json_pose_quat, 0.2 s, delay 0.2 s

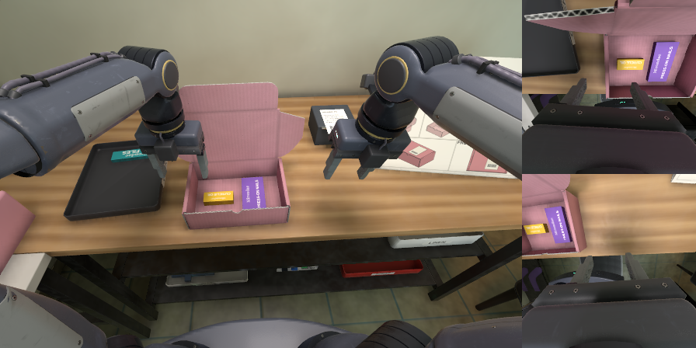R 368 -187 172, 14 9 -99, 2 -100 -9, 60. L 423 143 132, 0 -1 -100, -7 -100 1, 82. Base. Camera 50 -5 540, 66 -4 -75, -5 -100 0
{"right": {"position": [0.368, -0.187, 0.172], "rotation": [0.045, -0.996, -0.006, -0.071], "gripper": 0.060}, "left": {"position": [0.423, 0.143, 0.132], "rotation": [0.003, 0.999, -0.037, 0.001], "gripper": 0.082}, "base": [0.000, 0.000, 0.000]}

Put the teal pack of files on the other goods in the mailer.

{"right": {"position": [0.368, -0.186, 0.172]}, "left": {"position": [0.433, 0.256, 0.131], "rotation": [0.001, 0.958, -0.286, 0.001], "gripper": 0.076}}
